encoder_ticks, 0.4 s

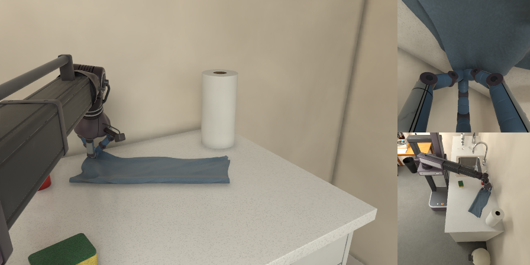R joints -64 176 175 8 -66 -120, 415 816 949, 7 42 -90, -100 -1 -9, 0, tips 0 -7 143, 5 2 143, -8 4 143. Torso joints 691. Camera 250 -27 1330, 48 80 -37, 86 -51 1
1320,176,175,2135,1302,687,0,0,-7,143,5,2,143,-8,4,143,691

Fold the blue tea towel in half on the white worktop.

1306,210,209,2076,1140,718,28,0,14,128,-24,-14,116,22,-13,117,692
